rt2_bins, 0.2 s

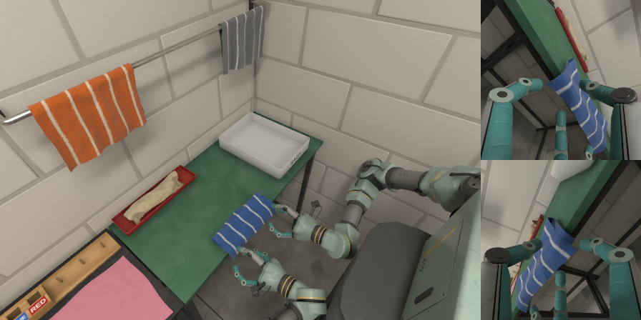R 486 -120 816, 98 0 -20, -20 0 -98, 64, tips 0 -40 146, 34 20 146, -35 20 147. L 486 78 815, 98 0 -20, 20 0 98, 63, tips 0 40 147, 34 -20 147, -34 -20 147. Base. Camera 255 346 1625, 45 -53 -72, -78 -62 -3

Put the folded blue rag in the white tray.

0 128 127 125 127 125 128 141 128 128 128 128 128 128 128 128 128 128 127 125 128 125 128 141 128 128 128 128 128 128 128 128 128 128 128 128
